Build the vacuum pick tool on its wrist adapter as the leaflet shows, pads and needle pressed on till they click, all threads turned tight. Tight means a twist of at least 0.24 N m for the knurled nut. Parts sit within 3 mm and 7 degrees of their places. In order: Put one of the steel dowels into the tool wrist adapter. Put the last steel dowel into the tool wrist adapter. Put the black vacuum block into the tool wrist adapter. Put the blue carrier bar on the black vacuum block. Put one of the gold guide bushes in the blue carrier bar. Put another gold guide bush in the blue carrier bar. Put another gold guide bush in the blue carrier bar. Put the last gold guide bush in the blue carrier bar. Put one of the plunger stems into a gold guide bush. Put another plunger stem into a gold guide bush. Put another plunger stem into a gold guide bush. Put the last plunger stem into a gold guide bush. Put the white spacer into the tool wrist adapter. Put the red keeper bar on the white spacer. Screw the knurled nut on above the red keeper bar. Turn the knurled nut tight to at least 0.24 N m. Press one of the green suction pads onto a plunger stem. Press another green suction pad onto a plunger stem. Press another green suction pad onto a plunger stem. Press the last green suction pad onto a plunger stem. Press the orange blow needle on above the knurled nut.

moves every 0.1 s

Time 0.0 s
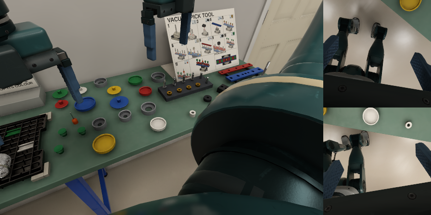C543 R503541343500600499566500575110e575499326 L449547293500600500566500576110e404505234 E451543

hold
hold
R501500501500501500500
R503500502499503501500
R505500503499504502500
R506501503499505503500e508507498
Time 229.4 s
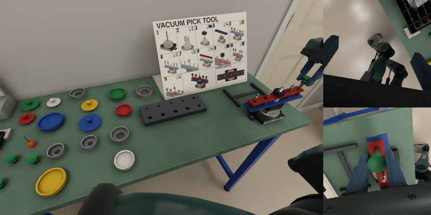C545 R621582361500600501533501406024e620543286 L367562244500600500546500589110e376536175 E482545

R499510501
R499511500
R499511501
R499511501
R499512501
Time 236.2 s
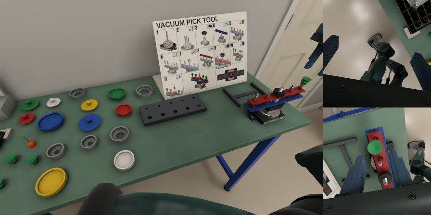C545 R621569359500600498532499405035e618543290 L367562244500600500546500589110e376536175 E482545

R500492500
hold
hold
hold
hold
B500504500
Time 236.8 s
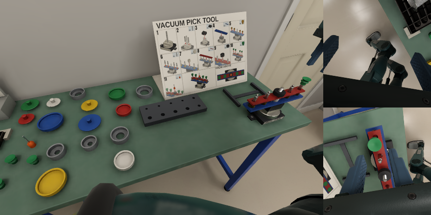C545 R621567359500600498532498405035e618541291 L367562244500600500546500589110e376536175 E482545

B500510500
B501518500
B501524500
B501529500
B502532500
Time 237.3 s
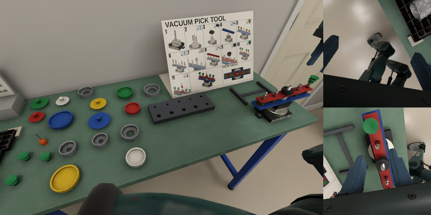C545 R621567359500600498532498405035e618541291 L367562244500600500546500589110e376536175 E482545

B502532500
B501529500
B501525500
B501520500
B501514500
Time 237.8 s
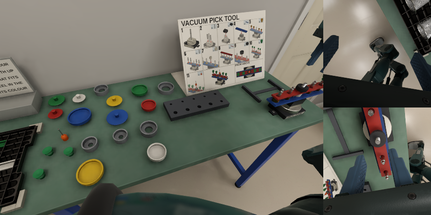C545 R621567359500600498532498405035e617542291 L367562244500600500546500589110e375536175 E482545

hold
hold
hold
hold
hold
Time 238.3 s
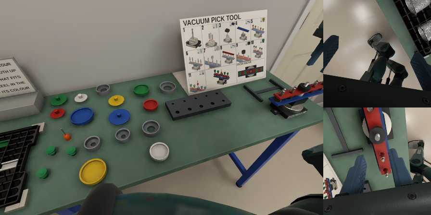C545 R621567359500600498532498405035e617541291 L367562244500600500546500589110e376536175 E482545

hold
hold
R496497499500500500505
R490494497e502495498
R478496494e505495493
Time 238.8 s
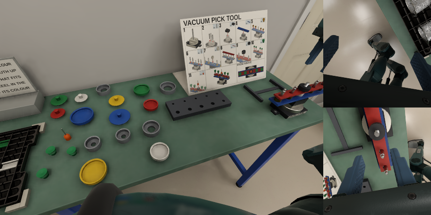C545 R619566359500600498532498405040e618541290 L367562244500600500546500589110e376536175 E482545

R466501491e505497491
R456506489
R451508488
R449509487
R449509487
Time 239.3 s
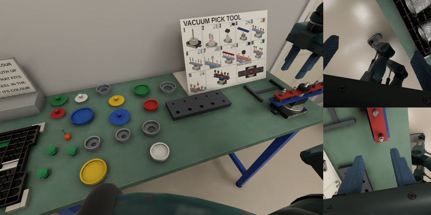C545 R598568353501600499532498405040e620541287 L367562244500600500546500589110e376536175 E482545

R448509487
R448509487
R448510488
R449510488
R450509487e485509520
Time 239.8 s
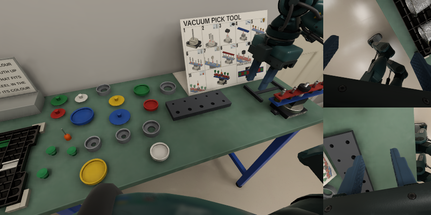C545 R567574346500600499532499405040e615545294 L367562244500600500546500589110e376536175 E482545

R449509487e484505521
R448509487e483500522
R449509488e479499524
R449509488e476497525
R449509487e473497525
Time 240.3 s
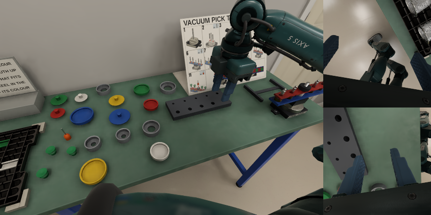C545 R539579338500600499532499405040e604545307 L367561244500600500546500589110e376536175 E482545

R449509487e470497525
R449509487e465499525
R450509488e464496523
R450509488e459495522
R449509487
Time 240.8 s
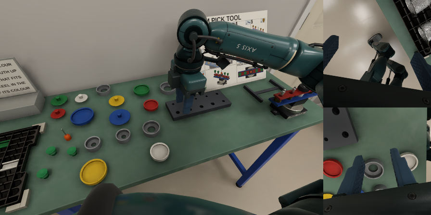C545 R511584331501600499532499405040e584543321 L367562244500600500546500589110e376536175 E482545

R449509487
R449508487
R450509487
R450509488
R449509487
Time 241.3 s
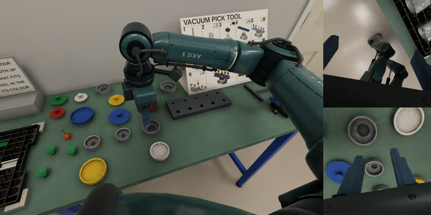C545 R483588324501600499532499405040e557545328 L367561244500600500546500589110e376536175 E482545

R449509487
R449509487
R449509487
R449509487
R449509487500500500500
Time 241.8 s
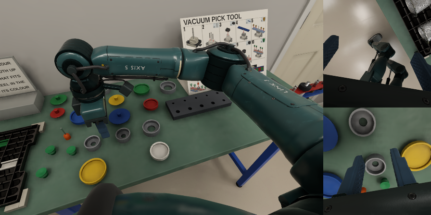C545 R455593317501600499532499405040e529546325 L367561244500600500546500589110e376536175 E482545

R450509488
R455509489
R462510491
R475510494
R487509498
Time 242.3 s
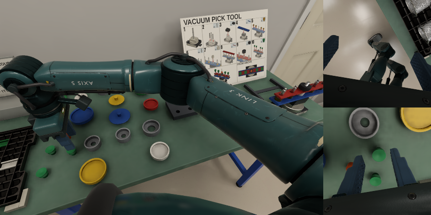C545 R433598311501600499532499405040e508547315 L367561244500600500546500589110e376536176 E482545

R495506500
hold
hold
hold
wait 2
R501500501
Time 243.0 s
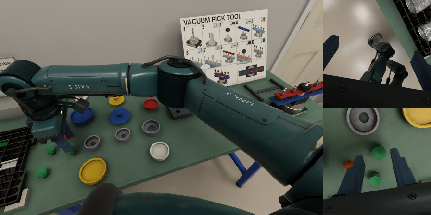C545 R432600311501600500532499405040e507547314 L367561244500600500546500589110e376536175 E482545

hold
hold
hold
R497505498
R495512497
R495521497500501500500
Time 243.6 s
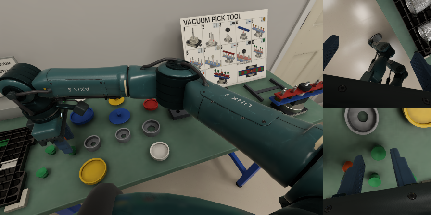C545 R431602311501600500532499405040e506549313 L367561244500600500546500589110e376536175 E482545

R496526498
R498522499
R499515499
R500507500
hold
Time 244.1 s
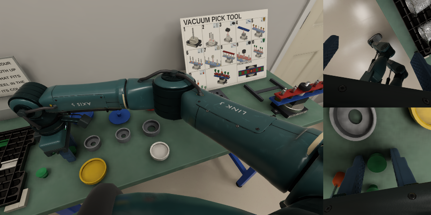C545 R430612310501600499531499405040e505553311 L367561244500600500546500589110e376536175 E482545

hold
R500500500
R500500500500500500460
hold
hold
hold
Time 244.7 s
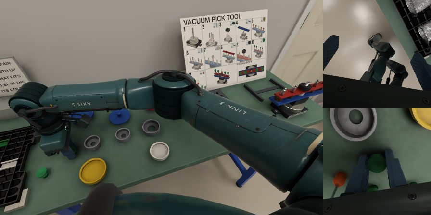C545 R430612310501600500531499405025e505553311 L367561244500600500546500589110e376536175 E482545

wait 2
R500499500
R500495500
R502489500
R509481502
R519475505
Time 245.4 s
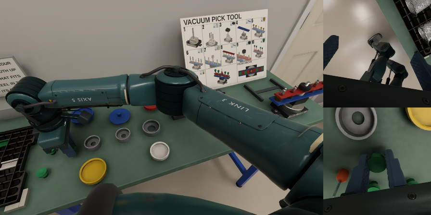C545 R431609310501600500531500405024e507551313 L367561244500600500546500589110e376536175 E482545

R533476509
R545482512
R551487513e549499522
R552490513e548502517
R551492513
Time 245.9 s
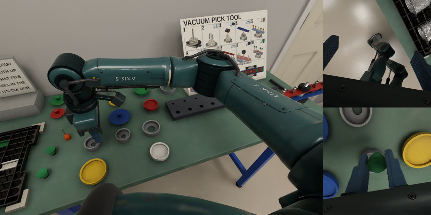C545 R455598316500600500531500405024e530549325 L367562244500600500546500589110e376536175 E482545

R552492513500500499500
R552492513
R552492513
R553492513
R552492513
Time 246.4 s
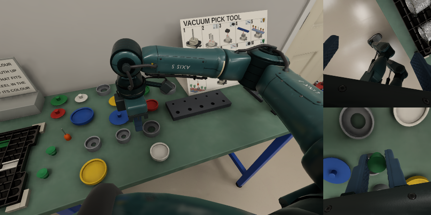C545 R483594324500600500531500405024e558548328 L367562244500600500546500589110e376536175 E482545

R552492513
R551492513
R551492513
R552492513
R552492513
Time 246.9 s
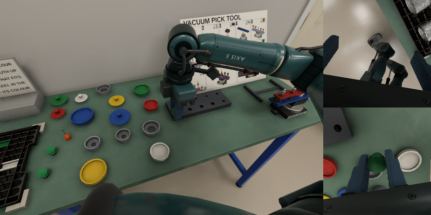C545 R509590330500600499531499405024e586545320 L367562244500600500546500589110e376536175 E482545

R551491513
R551491514
R551492513501499500500
R551492513
R551491513
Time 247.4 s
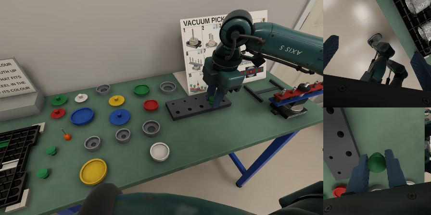C545 R540585338500600500532500405024e607542305 L367562244500600500546500589110e376536175 E482545

R551491513
R552492513
R552492513
R551491513
R551491513
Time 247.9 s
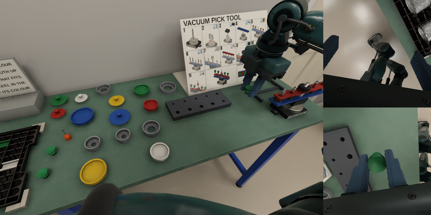C545 R568580345500600500532500405024e618539290 L367562244500600500546500589110e376536175 E482545

R552492514
R552492514500500499500
R551491513
R551491513
R552491513
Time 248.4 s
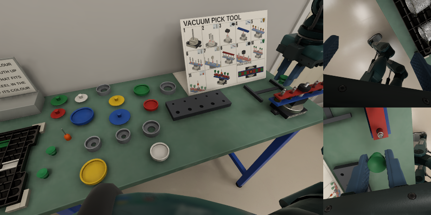C545 R597575353500600499532499405024e621538284 L367562244500600500546500589110e376536175 E482545

R551492513
R550492514
R551493514
R550496514
R544504512
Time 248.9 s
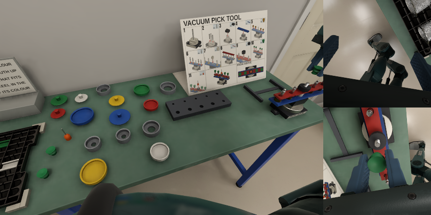C545 R625571360500600499532499405024e619538289 L367562244500600500546500589110e376536175 E482545

R536512510e493497511 Le501500500
R522514507
R509512504501500499500
R502508502
hold
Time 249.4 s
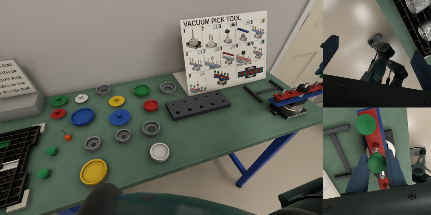C545 R636578363501600499532499405024e617538292 L367563244500600500546500589110e376536175 E482545

hold
hold
R499501501
R499503502499500500500
R498505502
R498505502499500500500
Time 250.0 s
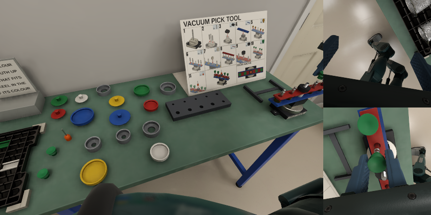C545 R636579363501600498532498405024e617538293 L367563244500600500546500589110e376536175 E482545

R499505501
R500506500
R501506500
R501505500
R500505500
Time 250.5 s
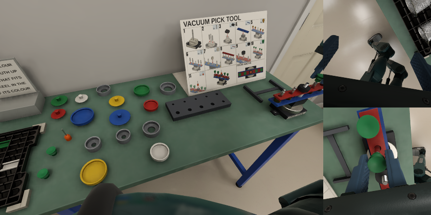C545 R636582364501600498532498405024e617539293 L367563244500600500546500589110e376536175 E482545

R499506500
R499506501
R500507501
R500508501
R500509501
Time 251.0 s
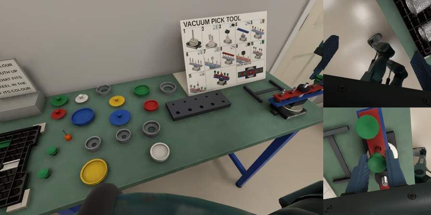C545 R636583364501600499532498405024e617539293 L367563244500600500546500589110e376536175 E482545

R500510501
R500511501
R500510501
R500511501
R501502501500500500500
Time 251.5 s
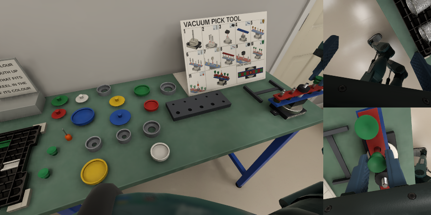C545 R636584364501600499532499405024e617540293 L367563244500600500546500589110e376536176 E482545

hold
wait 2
R500502501
hold
R500501500
hold
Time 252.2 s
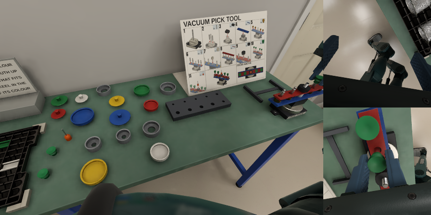C545 R636583364501600499532499405024e617539292 L367563244500600500546500589110e376536175 E482545

hold
hold
hold
R500500500
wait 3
R500500500500500500510
R500500500500500500509
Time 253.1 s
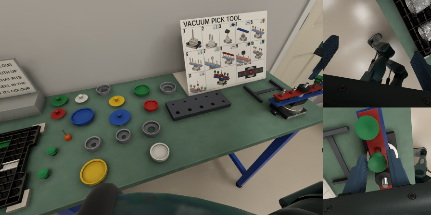C545 R636583364501600499532499405030e617539292 L367563244500600500546500589110e376536175 E482545

hold
hold
R500499500
R500497501
R500491501
R500482500499500500500
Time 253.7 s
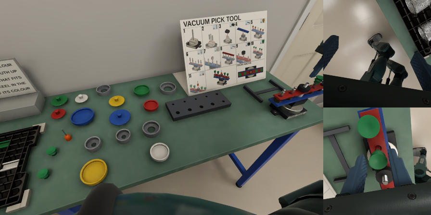C545 R636582364501600499532499405033e617539292 L367563244500600500546500589110e376536175 E482545

R500476500
R499474500
R500477500
R500484500500499500500
R500491500
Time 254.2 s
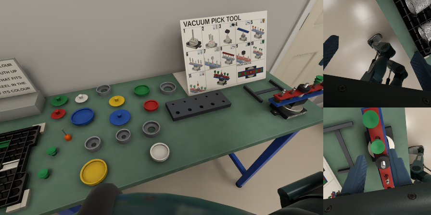C545 R636569364501600498532498405033e615536296 L367563244500600500546500589110e376536175 E482545

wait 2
R500500500
hold
B500501500
B500506500
B500515500
B500522500
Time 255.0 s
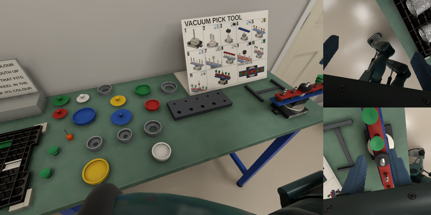C545 R636569364501600498532498405033e614536296 L367562244500600500546500589110e375536175 E482545

B500527500
B500530500
B500529500
B500525500
B500520500
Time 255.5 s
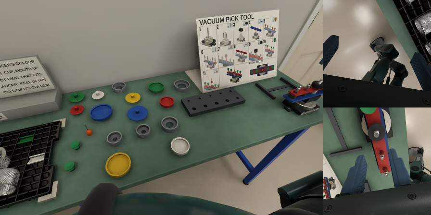C545 R636568364501600498532498405033e615536296 L367563244500600500546500589110e376536175 E482545

B500512500
hold
hold
B500500500
E490500
